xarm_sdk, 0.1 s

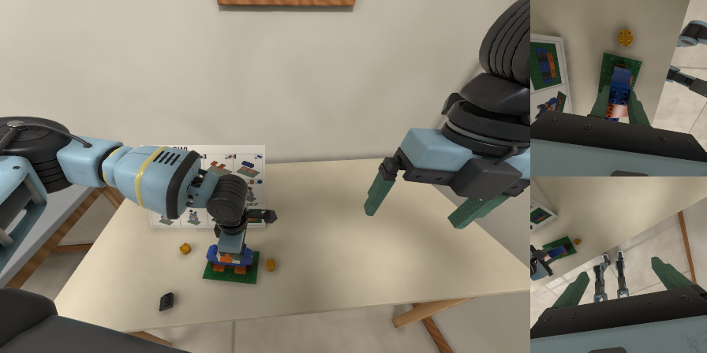R 397 -171 359, 0 0 -100, 0 -100 0, 110. L 410 131 107, 1 0 -100, -100 -10 -1, 30. Base. Camera 192 16 572, 74 15 -65, 19 -98 0
right.set_servo_cartesian([396.9, -171.0, 359.3, -180.0, 0.0, 0.1])
right.set_gripper_position(850)
left.set_servo_cartesian([410.3, 131.2, 107.1, -179.7, 0.0, -84.5])
left.set_gripper_position(235)
base.move(0.0, 0.0, 0.0)

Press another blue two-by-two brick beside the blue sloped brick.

right.set_servo_cartesian([397.4, -171.0, 359.1, -180.0, 0.0, 0.1])
left.set_servo_cartesian([410.3, 131.1, 106.1, -179.7, 0.0, -84.5])
left.set_gripper_position(379)
